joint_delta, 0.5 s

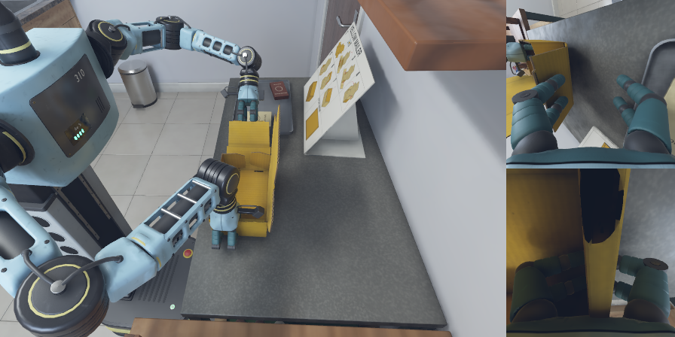R joints 71 37 -89 103 -107 83 -23, 439 -111 854, 0 -1 -100, 0 -100 1, 4, tips 19 -10 107, 19 10 107, -19 11 108, -19 -10 106. L joints 45 72 -56 99 -61 67 104, 449 240 927, 3 -70 -72, -2 71 -70, 71, tips 19 44 131, 19 -43 131, -19 -43 131, -19 44 131. Torso joints 706. Base. Camera 564 -476 1494, -10 69 -72, 99 11 -4

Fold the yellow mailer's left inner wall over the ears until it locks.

R514447469471474557528496t500505497i500489491m500489491r500508496 L501498501498502500500501t500500500i500498500m500500500r500500500 B500500500
